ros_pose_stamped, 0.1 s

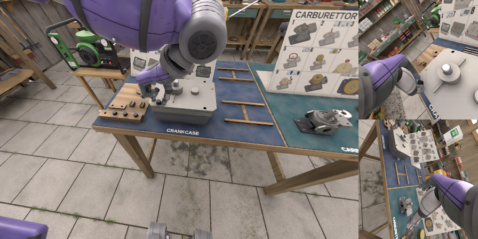R 348 -386 242, 27 -32 -91, 76 65 0, 96, tips 15 -12 123, 21 106 124, 4 106 125, -13 107 122. L 455 109 106, 2 5 -100, -27 -96 -5, 9, tips 15 -30 124, 16 -65 125, 7 -43 74, -10 -40 66. Base. Camera 186 10 352, 63 8 -77, 13 -99 0
right_pose: {position: {x: 0.3480, y: -0.3856, z: 0.2420}, orientation: {x: 0.411, y: 0.885, z: -0.091, w: 0.196}}
right_gripper: {position: 0.0960}
right_thumb: {thumb_x: 0.0150, thumb_y: -0.0121, thumb_z: 0.1231}
right_index: {index_x: 0.0211, index_y: 0.1057, index_z: 0.1242}
right_middle: {middle_x: 0.0040, middle_y: 0.1063, middle_z: 0.1253}
right_ring: {ring_x: -0.0125, ring_y: 0.1067, ring_z: 0.1216}
left_pose: {position: {x: 0.4549, y: 0.1092, z: 0.1055}, orientation: {x: -0.990, y: 0.136, z: -0.005, w: 0.026}}
left_gripper: {position: 0.0089}
left_thumb: {thumb_x: 0.0152, thumb_y: -0.0300, thumb_z: 0.1238}
left_index: {index_x: 0.0156, index_y: -0.0646, index_z: 0.1251}
left_middle: {middle_x: 0.0065, middle_y: -0.0434, middle_z: 0.0740}
left_ring: {ring_x: -0.0098, ring_y: -0.0402, ring_z: 0.0658}
base: {forward: 0.0000, left: 0.0000, turn_left: 0.000}

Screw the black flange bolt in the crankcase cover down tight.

right_pose: {position: {x: 0.3480, y: -0.3856, z: 0.2421}, orientation: {x: 0.411, y: 0.885, z: -0.091, w: 0.197}}
right_thumb: {thumb_x: 0.0149, thumb_y: -0.0120, thumb_z: 0.1231}
left_pose: {position: {x: 0.4547, y: 0.1103, z: 0.1045}, orientation: {x: -0.990, y: 0.137, z: -0.005, w: 0.026}}
left_gripper: {position: 0.0051}
left_thumb: {thumb_x: 0.0152, thumb_y: -0.0330, thumb_z: 0.1238}
left_index: {index_x: 0.0156, index_y: -0.0616, index_z: 0.1251}
left_middle: {middle_x: 0.0065, middle_y: -0.0435, middle_z: 0.0739}
left_ring: {ring_x: -0.0099, ring_y: -0.0408, ring_z: 0.0653}
